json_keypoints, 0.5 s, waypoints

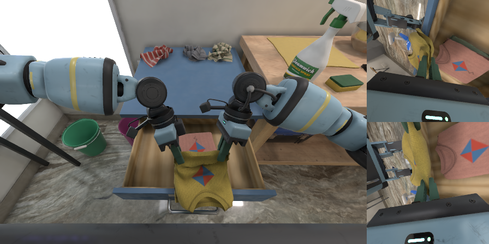R 392 -111 170, -46 21 -86, 88 4 -47, 8. L 383 10 172, -44 -33 -84, 88 5 -48, 7. Base. Head 0 52. Camera 207 0 569, 62 0 -79, 0 -100 0
{"right": {"points": [447.4, -136.8, 273.5, 379.4, -112.0, 176.8, 404.2, -111.0, 163.7]}, "left": {"points": [435.3, 49.6, 272.1, 395.1, 10.7, 165.1, 370.9, 9.3, 178.2]}, "base": [0.0, 0.0, 0.000], "head": [0.000, 0.906]}

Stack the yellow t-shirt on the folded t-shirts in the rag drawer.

{"right": {"points": [518.3, -132.1, 213.1, 457.6, -108.6, 111.6, 480.0, -107.2, 101.5]}, "left": {"points": [502.4, 54.7, 211.3, 468.0, 14.9, 102.8, 445.7, 13.4, 113.2]}}
